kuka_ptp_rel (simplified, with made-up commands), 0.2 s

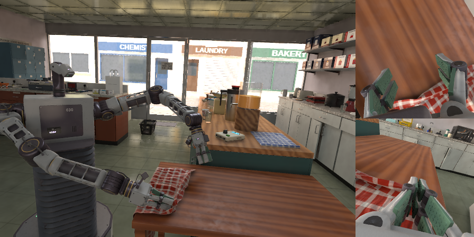R joints 68 -15 -68 28 -80 17 -42, 802 284 788, 57 76 -31, 79 -61 -7, 3. L joints -32 114 16 84 110 -43 42, 662 601 850, 52 1 -85, 54 -78 32, 90. Torso joints 158. Camera 1437 -129 1295, -80 56 -21, 56 83 5

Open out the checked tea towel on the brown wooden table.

R: PTP_REL {A1 -0.03, A2 -0.01, A3 0.08, A4 -0.04, A5 0.06, A6 0.03, A7 -0.14}
R: GRIP(0.0)
L: PTP_REL {A1 5.85, A2 -6.79, A3 -1.06, A4 5.72, A5 -7.65, A6 -0.33, A7 0.30}
